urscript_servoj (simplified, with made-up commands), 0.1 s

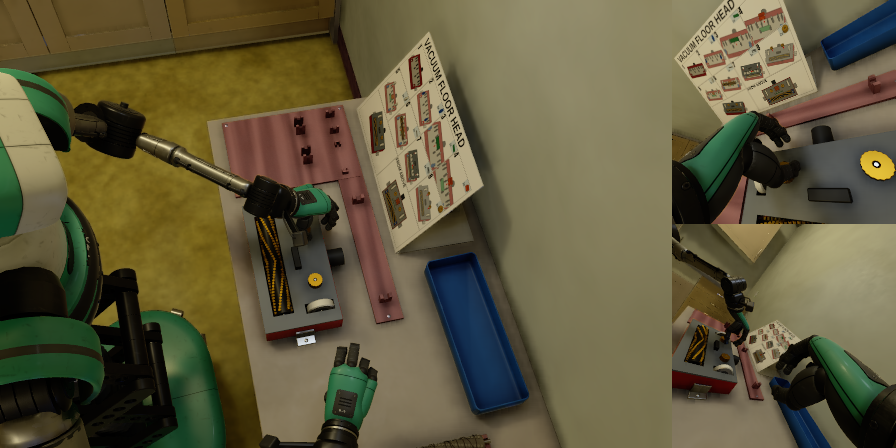R joints 6 54 -10 98 127 -50 -81, 477 -222 952, 32 56 -77, 36 68 64, 23, tips 15 28 125, 24 66 126, 6 66 125, -10 41 66, -21 39 60. L joints 30 26 -48 99 4 -78 66, 517 112 826, 3 -5 -100, -96 -29 -2, 32, tips 21 -25 124, 23 -73 126, 7 -73 125, -10 -40 66, -21 -39 59. Torso joints 309. Base. Camera 295 -560 2171, 17 44 -88, 96 -27 5
right: servoj([0.1061, 0.9409, -0.1697, 1.7085, 2.2169, -0.8751, -1.4075])
right: rq_move(193)
right: set_thumb([0.015, 0.028, 0.125])
right: set_index([0.024, 0.066, 0.126])
right: set_middle([0.006, 0.066, 0.125])
right: set_ring([-0.010, 0.041, 0.066])
right: set_little([-0.021, 0.039, 0.060])
left: servoj([0.5303, 0.4619, -0.8318, 1.7239, 0.0743, -1.3654, 1.1549])
left: rq_move(169)
left: set_thumb([0.021, -0.025, 0.124])
left: set_index([0.023, -0.073, 0.126])
left: set_middle([0.007, -0.073, 0.125])
left: set_ring([-0.010, -0.040, 0.066])
left: set_little([-0.021, -0.039, 0.059])
set_torso([0.309])
set_base([0.000, 0.000, 0.0000])

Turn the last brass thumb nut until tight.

right: servoj([0.1070, 0.9412, -0.1710, 1.7103, 2.2152, -0.8731, -1.4058])
right: set_thumb([0.015, 0.028, 0.124])
right: set_little([-0.022, 0.039, 0.060])
left: servoj([0.4986, 0.4976, -0.8230, 1.7718, 0.0751, -1.3701, 1.1614])
left: rq_move(146)
left: set_thumb([0.016, -0.016, 0.124])
left: set_index([0.024, -0.073, 0.126])
set_base([0.000, 0.000, 0.0005])
